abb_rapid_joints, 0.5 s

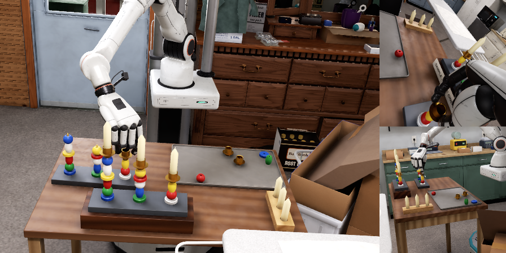R joints 33 35 89 30 63 -118, 654 -219 132, 1 2 -100, 77 64 2, 5, tips 2 46 177, 41 83 178, 10 63 99, -14 59 89, -31 58 80. Torso joints 536. Camera 1935 -219 874, -88 14 -45, 12 99 8
MoveAbsJ [32.9,35.4,89.1,30.0,62.7,-117.7], vmax, fine, tool0;
g_MoveTo 5.2;
Set_thumb [2.5,46.4,176.7];
Set_index [40.8,83.1,178.3];
Set_middle [9.6,62.8,99.1];
Set_ring [-13.7,58.5,88.8];
Set_little [-30.8,57.7,79.7];
Set_torso [535.7];

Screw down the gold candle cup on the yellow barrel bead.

MoveAbsJ [32.8,35.5,89.0,30.0,62.7,-117.7], vmax, fine, tool0;
g_MoveTo 0.0;
Set_thumb [14.8,56.8,175.3];
Set_index [33.7,71.2,175.3];
Set_middle [9.6,62.7,98.3];
Set_ring [-13.8,58.4,88.3];
Set_little [-30.3,57.8,79.3];
